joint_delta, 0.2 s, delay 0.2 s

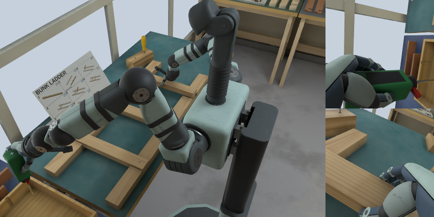R joints 105 64 42 97 51 40 42, 499 -493 68, 50 6 -86, -1 -100 -7, 52, tips 12 7 105, 17 71 105, 3 72 106, -12 72 102. L joints 163 8 -41 107 -27 -9 -53, 507 456 378, 21 44 -87, -94 35 -5, 36, tips 10 -20 104, 21 -69 106, 4 -69 107, -12 -93 101. Torso joints 811. Base. Camera -127 738 1102, 34 -66 -67, -89 -46 0

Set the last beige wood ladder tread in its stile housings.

R495492501496506498506485t502534492i501481497m501489499r500495500 L502499499501500500500485t503463483i498518497m500514497r500501500 B500500500
